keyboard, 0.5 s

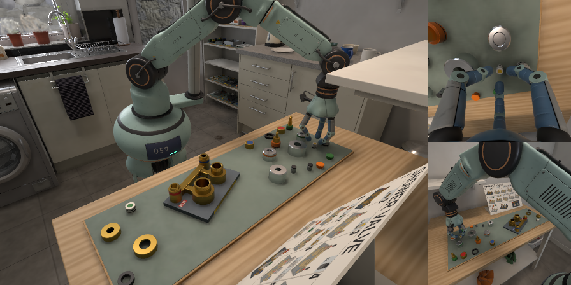R 336 417 720, -1 100 0, 100 1 -7, 28, tips 0 -22 147, 19 11 146, -19 11 146. Base. Camera 469, -1 51 86, 100 2 0

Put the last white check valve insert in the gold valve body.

> f22 s1 i1
